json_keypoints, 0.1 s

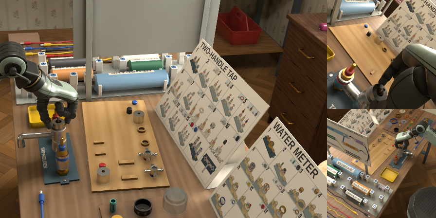R 457 139 134, 0 0 -100, 87 50 0, 20, tips 19 29 149, 20 82 150, 8 53 79, -13 50 71. Base. Camera 620 -978 929, 10 83 -55, 99 -6 9
{"arm": {"points": [456.7, 139.5, 254.3, 439.5, 129.2, 134.3, 473.8, 149.1, 134.2], "thumb": [18.8, 28.6, 148.8], "index": [20.2, 81.9, 149.8], "middle": [8.2, 52.7, 79.5], "ring": [-13.3, 50.5, 70.7]}, "base": [0.0, 0.0, 0.000]}

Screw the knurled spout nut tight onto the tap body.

{"arm": {"points": [456.8, 139.4, 253.8, 444.3, 126.5, 133.9, 469.5, 151.7, 133.8], "thumb": [19.3, 33.1, 148.8], "index": [20.2, 79.5, 149.8], "middle": [8.2, 52.2, 89.7], "ring": [-13.3, 48.0, 80.3]}, "base": [-0.2, 0.0, 0.000]}
